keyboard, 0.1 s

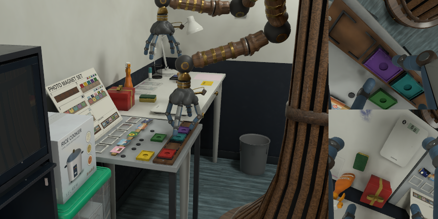R -10 329 2039, 0 100 0, -53 0 -85, 195, tips 0 -110 179, 109 0 179, 0 109 179, -109 0 179. L 85 587 1603, -1 100 0, 96 1 -29, 57, tips 0 38 178, 135 0 166, 0 -38 179, -135 0 166. Base. Camera 631, 0 30 95, 100 0 0

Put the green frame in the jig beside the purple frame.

L> a17 r4 s9 z3 index 2 0 -1 ring -3 0 -2
